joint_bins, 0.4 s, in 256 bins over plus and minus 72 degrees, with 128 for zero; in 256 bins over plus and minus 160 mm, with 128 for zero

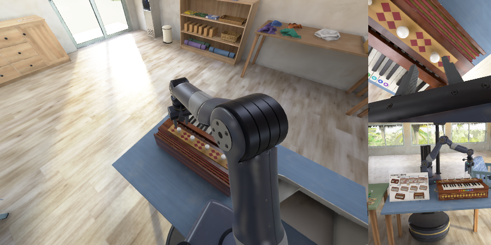R joints -60 44 64 0 72 3, 331 474 236, 1 0 -100, -85 53 -1, 47. Torso joints 495. Base. Camera 1 202 775, 50 38 -78, 61 -79 0

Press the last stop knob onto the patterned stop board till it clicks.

141 110 142 128 132 134 110 128 128 128 128
